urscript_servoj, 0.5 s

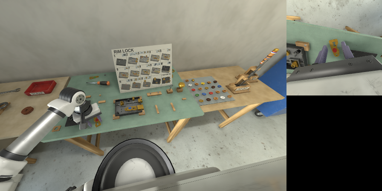R joints -103 91 87 133 87 92 127, 522 213 38, 0 0 -100, -40 92 0, 45. Torso joints 609. Base. Head -10 50. Camera 246 -13 546, 63 -11 -76, -17 -99 0
servoj([-1.8021, 1.5964, 1.5158, 2.3128, 1.5163, 1.5978, 2.2222])
rq_move(151)
set_torso([0.609])
set_base([0.000, 0.000, 0.0000])
set_head([-0.1728, 0.8710])

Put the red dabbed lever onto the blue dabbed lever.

servoj([-1.8006, 1.5714, 1.5792, 2.3194, 1.5764, 1.5690, 2.2154])
set_head([-0.1741, 0.8708])
